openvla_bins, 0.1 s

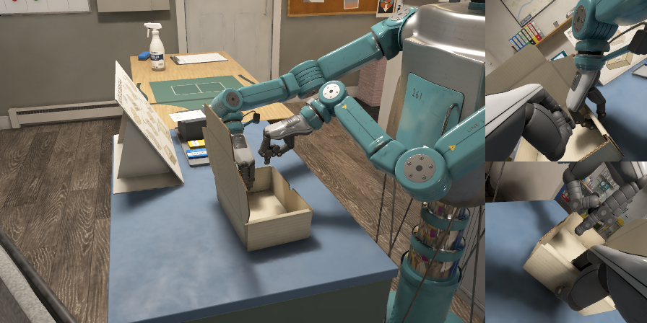R 5 62 1101, 1 90 44, 30 42 -86, 4, tips 17 39 122, 21 57 125, 4 59 124. L 66 -2 1042, -29 84 47, 90 7 43, 0, tips 21 -44 81, 18 -48 125, 6 -43 75. Base. Camera 1430, 0 -89 -45

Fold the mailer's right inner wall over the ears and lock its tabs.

128 128 128 126 129 127 0 128 128 128 128 128 128 128 128 128 126 126 136 128 128 128 0 128 128 128 128 128 128 128 128 128 128 128 128
